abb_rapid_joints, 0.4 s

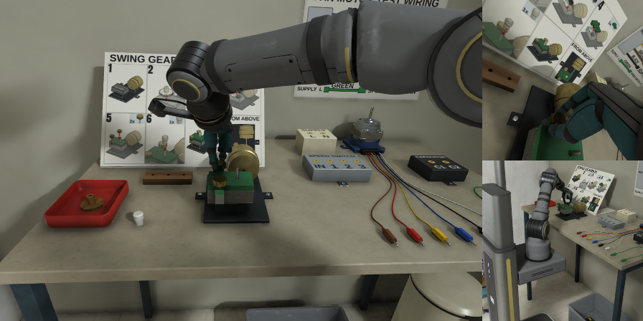R joints -35 30 20 74 -49 74 91, 468 321 938, 1 1 -100, 90 -43 1, 9, tips 11 23 104, 13 53 106, 6 37 53. Torso joints 428. Base. Camera -33 319 1179, 90 -8 -42, -7 -100 4
MoveAbsJ [-35.1,30.0,20.3,74.2,-48.6,73.8,90.7], vmax, fine, tool0;
g_MoveTo 9.2;
Set_thumb [11.4,23.4,104.3];
Set_index [12.7,53.3,105.7];
Set_middle [5.9,37.2,52.9];
Set_torso [428.3];
Set_base [0.0,0.0,0.0];

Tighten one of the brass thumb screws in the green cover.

MoveAbsJ [-37.7,33.5,18.7,68.6,-48.0,80.8,96.7], vmax, fine, tool0;
g_MoveTo 0.0;
Set_thumb [16.1,51.7,92.4];
Set_index [18.4,24.7,91.6];
Set_middle [5.9,37.2,52.8];
